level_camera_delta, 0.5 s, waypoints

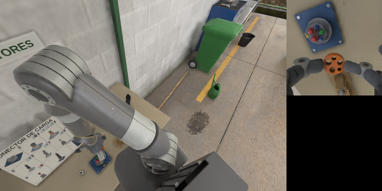R -276 837 199, 0 100 0, -46 0 89, 36, tips 0 -31 158, 30 94 177, 0 28 160, -30 98 175. Base. Camera 943, 0 80 60, 100 0 0

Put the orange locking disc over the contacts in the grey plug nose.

R477522443500514500486t500505498i500500500m500492497r500500500 B500500500
